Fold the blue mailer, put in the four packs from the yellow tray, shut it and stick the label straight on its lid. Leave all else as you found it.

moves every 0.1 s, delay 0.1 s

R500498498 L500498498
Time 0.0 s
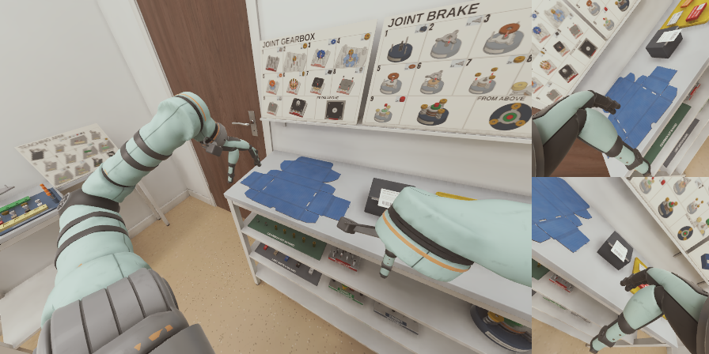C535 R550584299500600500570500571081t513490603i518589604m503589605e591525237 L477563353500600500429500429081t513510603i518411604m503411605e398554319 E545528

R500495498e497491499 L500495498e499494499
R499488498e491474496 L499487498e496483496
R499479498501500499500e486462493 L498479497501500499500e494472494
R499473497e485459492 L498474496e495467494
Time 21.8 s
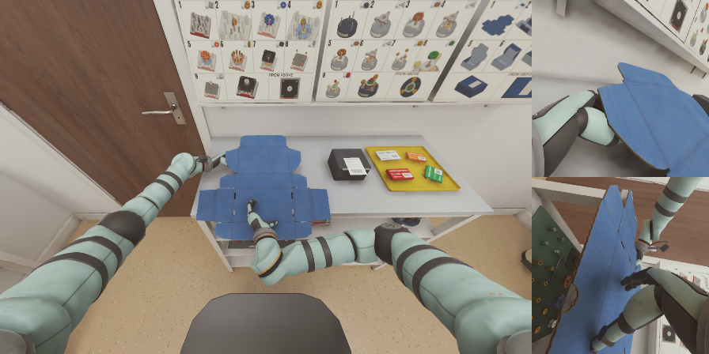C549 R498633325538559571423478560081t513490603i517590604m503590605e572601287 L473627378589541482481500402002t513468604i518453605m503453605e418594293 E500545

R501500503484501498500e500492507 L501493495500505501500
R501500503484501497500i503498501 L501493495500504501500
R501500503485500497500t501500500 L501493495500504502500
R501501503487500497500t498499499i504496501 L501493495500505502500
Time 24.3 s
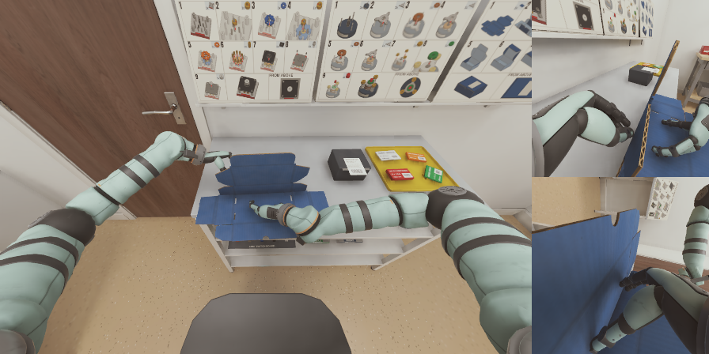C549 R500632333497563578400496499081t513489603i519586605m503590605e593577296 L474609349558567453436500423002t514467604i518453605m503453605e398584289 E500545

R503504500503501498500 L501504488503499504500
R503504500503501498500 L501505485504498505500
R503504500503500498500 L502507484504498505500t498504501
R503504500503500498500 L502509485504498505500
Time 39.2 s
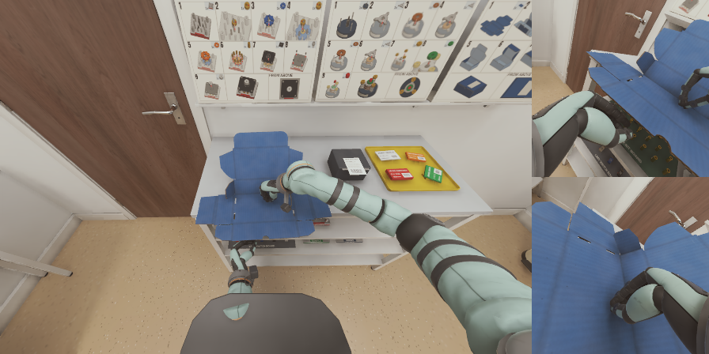C549 R501632339499600500418499557000t511537602i517542604m504543604e584594290 L488643305555539573583481447002t513468604i518454605m503453605e432622208 E500545

Ri501506502
Rt501495502i501506502
Rt501494502i501507502
Rt501493503m500503502
Rt502492503i501508503
Rt502491503m500504502 L498499501
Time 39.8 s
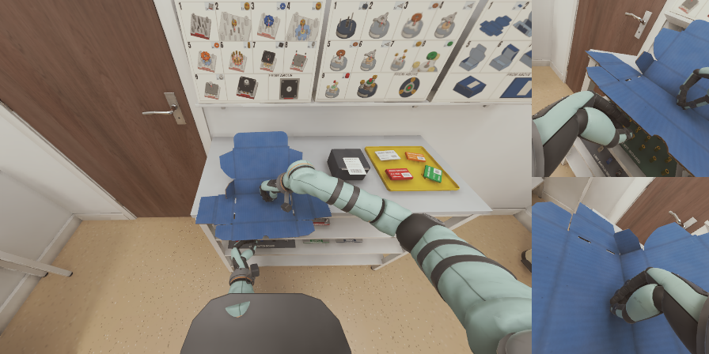C549 R501632339499600500418499557000t512537603i518545604m504545604e584594290 L488643306555539573583481448002t513468604i518454605m503453605e433622209 E500545

Rt502490503
Rt502489503i501508503m499504502
hold
Rt502488502i501509502
Rt502488503i501510502m500504502 L500498500
L500494500e498500502
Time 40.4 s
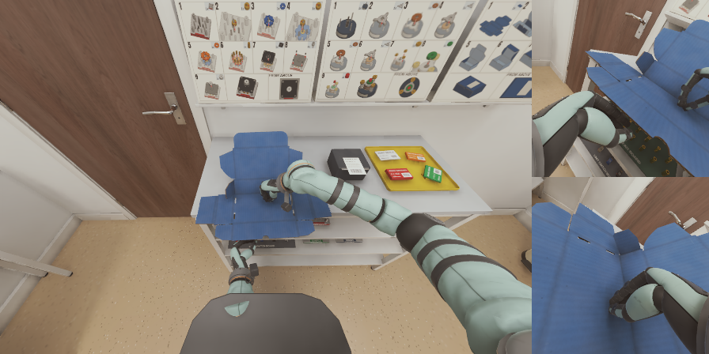C549 R501632339499600500418499557000t513534604i518544605m503546605e584593291 L488643306555539573583481448002t513468604i518454605m503453605e432622209 E500545

Ri500510502 L500488499e496501503
Rt502488502m500504501 L500483499500500502500e500501502
L500480500499500504500e504501501
Rt502488502i500506501 L500477502498501506500
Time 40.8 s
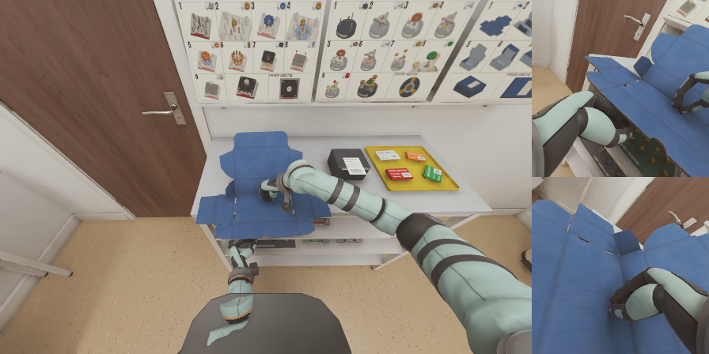C549 R501632339499600500418499557001t513534604i518548606m503547606e584593291 L488639305555540573583482448002t513468604i517453605m503453605e432623210 E500545

Rt502488502 L500477504498503507500
L500478508498504509500e502504514
Ri500505502m500501501 L500480512497505510500i501500500e501505521
L500483515496507511500i501500501
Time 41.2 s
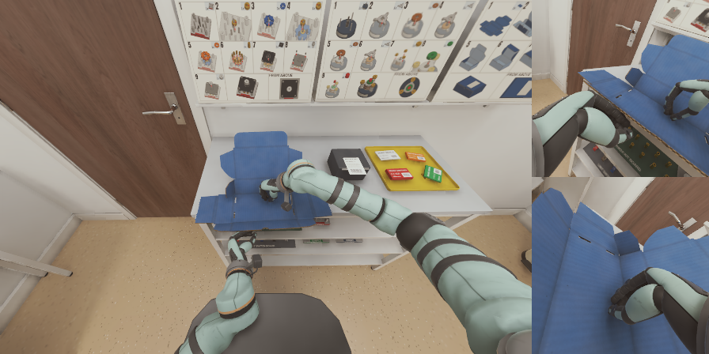C549 R501632340499600500418499557003t512533604i518549605m503549606e584593291 L488630307553548570583489445002t513468604i517453605m503453605e434624213 E500545

Rt502488503 L499485518496509511500
Ri501505501m500501500 L499488520496508510500
Rt501492502i501504501 L499492521496507509500i501496501e503503527
Rm500499500 L499497521495506507500e499502530
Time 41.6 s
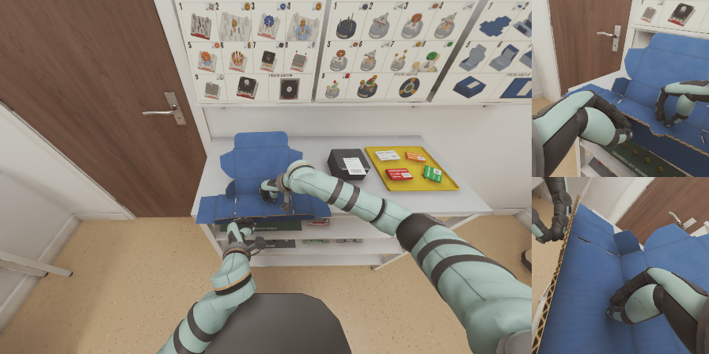C549 R501632340499600500418499557007t514529605i518548606m503548606e584593291 L488624314552560561577498436000t513468604i517457605m503453605e435626223 E500545

Rt501492502i500502501 L499500521495505505500i501495502e498501527
Rt500493502 L498503519496504504500i501495501e498501521
Ri500502501m500498500 L498506516497504503500m500496502
Rt500494501i500501500m500499499 L499506513498504502500i500496501
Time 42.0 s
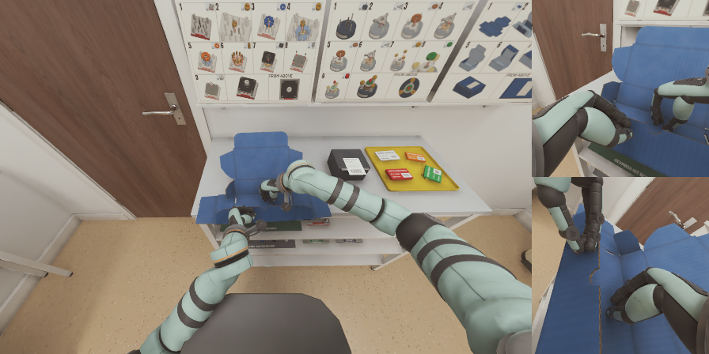C549 R501632340499600500418499557006t514530605i518549606m503548606e584593291 L487624322551568552571500430000t513468604i518454606m504456604e435626234 E500545

L499505510498503502500m500495503
Rt500494501i501500500 L499503507m500494503
L500503504500501500500m500492504
Rt500495501i500499499 L500501498501502499500m500490504
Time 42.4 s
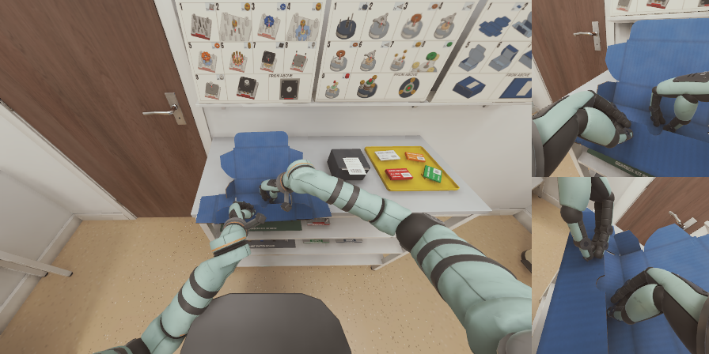C549 R501632340499600500418499557005t513530605i518549606m503547605e584593291 L487626326551571548568500427000t513468604i518455605m504458603e434626238 E500545

L500498492502503497500i500495501m500490504
Rt500496501i500498499 L497498485503504496500m499491503
L494499480504504495500i500501499m499493502
Ri500499500 L490503480504504494500i500503499e468494480
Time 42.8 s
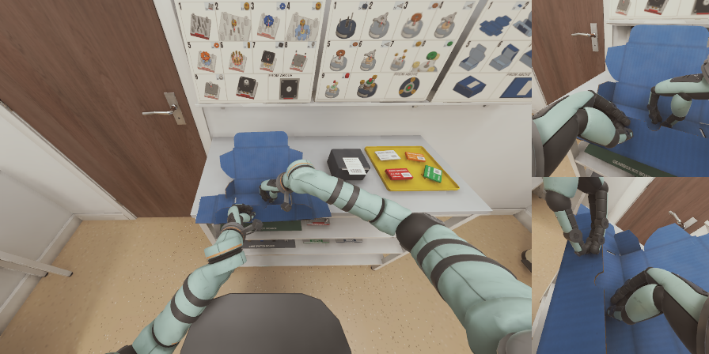C549 R501632339499600500418500557004t513531605i518548605m503547605e584593291 L487624321556567548565501424005t513468604i518450606m504451606e429626233 E500545

Rt500496501 L486508482504504494500m500498500e462491481
Rt500496501 L483512485504504494500m500499500e460488483
L482513489503505495500m500501500
Rt500497501 L484511492502505496500m500501500
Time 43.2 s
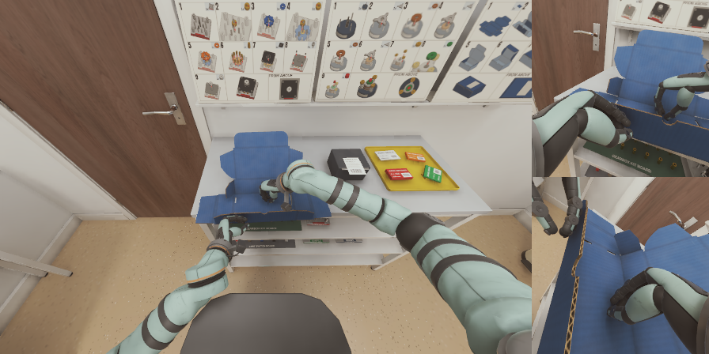C549 R501632339500600500418500557004t513531605i518547605m503547605e584593291 L482627313564559549560500420004t513468604i518453605m503449607e414622225 E500545

L487508494502504497500m500502499
Rt500498501 L493504497m500503499
Lm500503499
hold
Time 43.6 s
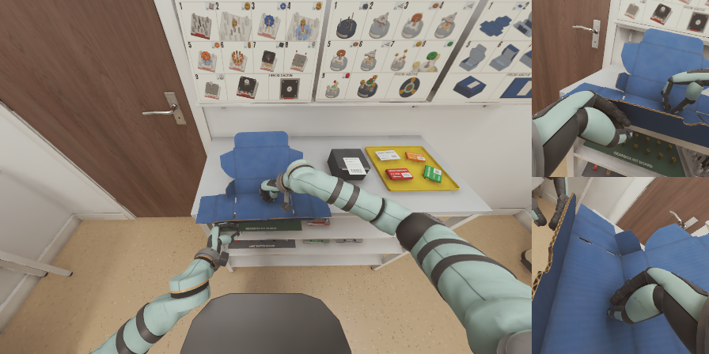C549 R501632339500600500418500557004t513531605i518547605m503547605e584593291 L476631310570554547556500417003t513468604i518453605m503451606e404617222 E500545

Rt500499500
hold
hold
L500500501
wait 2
Rt500500501 L490502502501502498500
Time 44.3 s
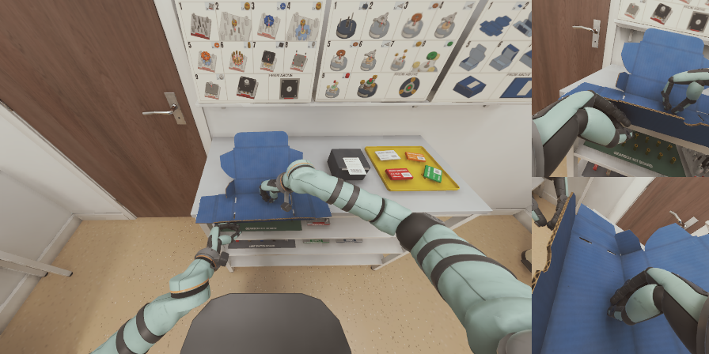C549 R501632339500600500418500557003t513531604i518547605m503547605e584593291 L476631310569555547556500417002t513468604i518453605m503453606e404617222 E500545

L480505502502505497500
L472508502502507496500e463476500
L467509503502508495500e462472501
L473503508501509497500e467473509
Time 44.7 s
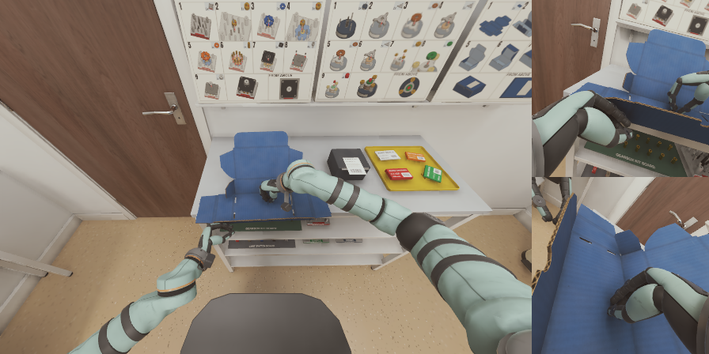C549 R501632339500600500418500557003t513532605i518547605m503547605e584593291 L469633311574551544550500414002t513468604i518453605m503453606e394611222 E500545

L482495513501509500500e471476521
Rt501500499 L491490516500510501500e473475531
Rt501500500 L497488517499512502500e476473539
Rt502499500 L502488518498513504500e480472542
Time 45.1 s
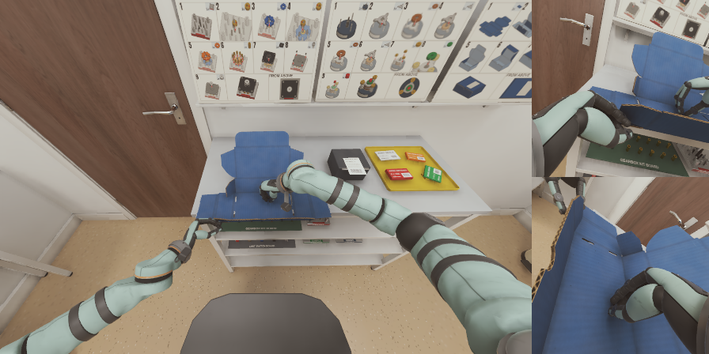C549 R501632339500600500418500557001t511533604i518547605m503547605e584593291 L460632315581548533537500407001t513468604i518454605m503455605e381600230 E500545

L505489518498511504500e486475541
L508489516499508504500
L511491514499506505500
Rt502499501 L515492511499503506500i500498501
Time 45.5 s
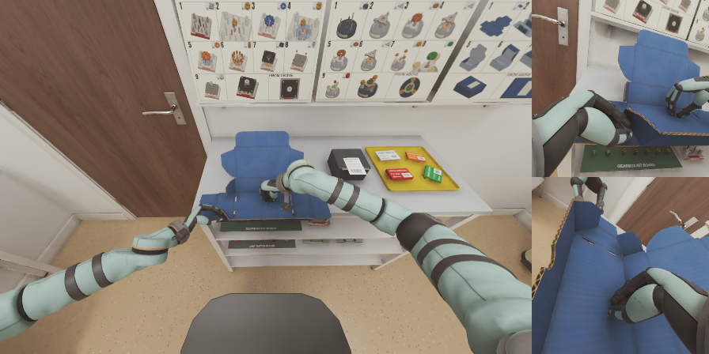C549 R502632339500600500418500557002t512532604i518546605m503547605e584593291 L462628322582554519522500402002t513468604i518455605m503453605e375589247 E500545

L517493509499500506500
Rt503499501i500500501 L518495506498497505500
L517497502499496504500
L513497500500497504500
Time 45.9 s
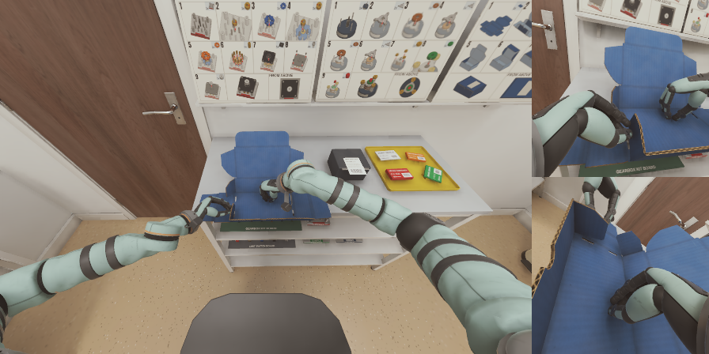C549 R501632339500600500418500557002t512532604i518546605m503547605e584593291 L469626326578561517521500402002t512468604i518453606m503453605e378589257 E500545

Ri500501500 L507497499501499505500t501500501i500501500
L495494498505504507500e494488504
L484491497508508509500
L480491497509508511500
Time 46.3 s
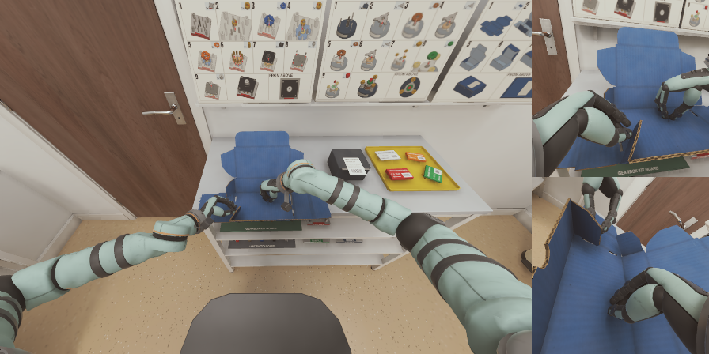C549 R501632339500600500418500557001t513532605i518546605m503547605e584593291 L471624325572566519521505402001t512467604i518453606m503453605e379590260 E500545

Rt502498500 L481491498510507512500t501501500
L485492498508506510500
L489494499506505508500
Ri500502500 L494496499
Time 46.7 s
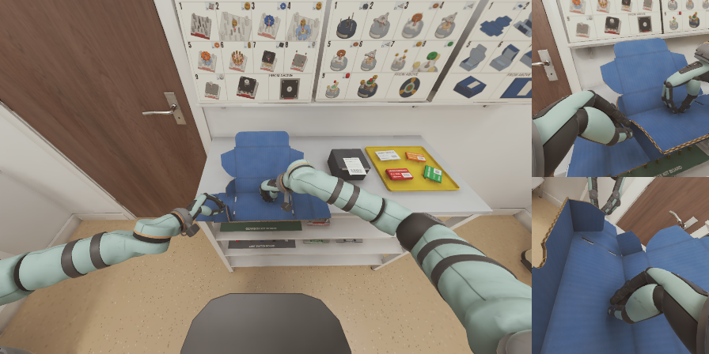C549 R501632339500600500418500557002t513532604i518546605m503547605e584593291 L463621324563575521508521403002t513468605i518454606m503453605e373580258 E500545

Lt499500500
L500499500500500500500
hold
L500499500500500501500t500502500i500497500m500498500
